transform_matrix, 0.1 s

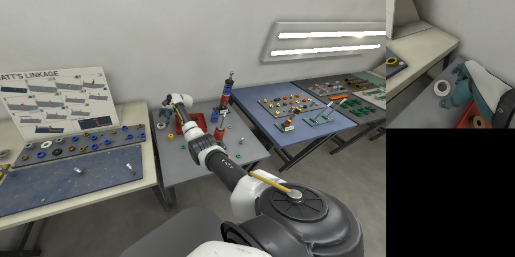R 703 -224 54, -3 42 -91, 100 6 0, 56, tips 15 -1 124, 15 95 126, 6 44 74, -10 40 66, -21 39 60. Base. Head -32 43. Camera 107 -48 636, 55 -39 -74, -53 -85 5
matrix: -0.051 0.998 -0.026 0.703 0.905 0.058 0.422 -0.224 0.423 -0.002 -0.906 0.054; gripper: 0.056; thumb: 0.015 -0.001 0.124; index: 0.015 0.095 0.126; middle: 0.006 0.044 0.074; ring: -0.010 0.040 0.066; little: -0.021 0.039 0.060
base: 0.000 0.000 0.000
head: -0.560 0.749

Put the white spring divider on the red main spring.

matrix: -0.052 0.998 -0.026 0.703 0.905 0.058 0.422 -0.223 0.422 -0.001 -0.906 0.051; gripper: 0.055; thumb: 0.015 0.001 0.124; index: 0.015 0.093 0.126; middle: 0.006 0.044 0.073
head: -0.558 0.749
